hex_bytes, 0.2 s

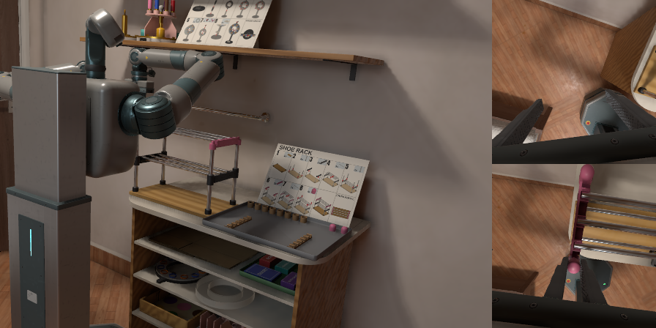R -434 270 1876, 0 100 0, 84 0 -55, 24. L -704 342 2000, 0 100 0, 99 0 -13, 128. Base. Camera 602, 2 22 98, 100 -8 0

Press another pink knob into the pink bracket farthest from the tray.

800800800800800800FFF800800800800800800000800800800
